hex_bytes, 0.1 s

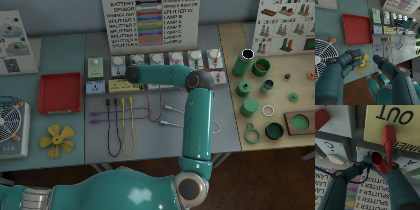R -87 1224 678, 1 81 58, -95 19 -26, 0, tips 0 -6 143, 12 -1 143, -12 13 147. L -518 992 414, 44 82 36, 89 -44 -10, 22, tips 0 20 145, 12 -19 147, -12 -19 146. Base. Camera 1270, 0 93 37, 100 0 0

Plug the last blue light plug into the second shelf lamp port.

7F77FF7EF800800800FFF800800800800800800800800800800800800800800800D45800800800800800800800800800800800800
